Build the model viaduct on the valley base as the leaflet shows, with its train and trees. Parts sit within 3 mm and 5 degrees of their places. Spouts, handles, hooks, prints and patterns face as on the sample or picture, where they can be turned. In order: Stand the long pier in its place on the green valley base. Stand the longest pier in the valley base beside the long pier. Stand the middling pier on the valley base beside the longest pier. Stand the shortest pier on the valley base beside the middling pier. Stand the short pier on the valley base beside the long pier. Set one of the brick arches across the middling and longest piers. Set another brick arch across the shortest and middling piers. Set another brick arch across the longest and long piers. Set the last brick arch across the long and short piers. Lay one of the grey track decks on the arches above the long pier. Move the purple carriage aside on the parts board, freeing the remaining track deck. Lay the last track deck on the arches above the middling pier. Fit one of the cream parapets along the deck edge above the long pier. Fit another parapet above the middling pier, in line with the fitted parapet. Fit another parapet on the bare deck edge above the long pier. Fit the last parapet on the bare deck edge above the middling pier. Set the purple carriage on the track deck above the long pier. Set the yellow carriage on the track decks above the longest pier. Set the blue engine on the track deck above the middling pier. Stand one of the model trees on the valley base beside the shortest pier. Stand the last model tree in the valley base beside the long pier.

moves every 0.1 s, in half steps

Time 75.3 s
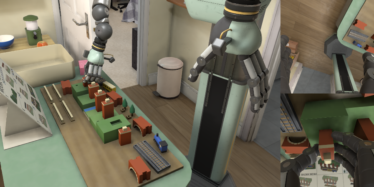C532 R445655528467592480551499414017t500482644i523516646m500516646r477516646e467536601 L548570371500600500423500564126t500576645i523426647m500426647r477426647e616482397

R502502501
hold
hold
hold
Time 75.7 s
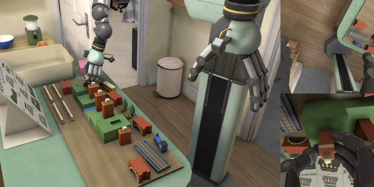C532 R445655528468592480551499414017t500482644i523516646m500516646r477517646e467536601 L548570371500600500423500564126t500576645i523426647m500426647r477426647e617482397

Rt500519492i500489496m500489496r500490496
Rt500506498i500496499m500496499r500496499
Rt500499500i500501500m500501500r500501500
hold
Ri500501500m500501500r500501500
Rt500499500i500501500m500501500r500501500
Rt500497500i500503500m500503500r500503500
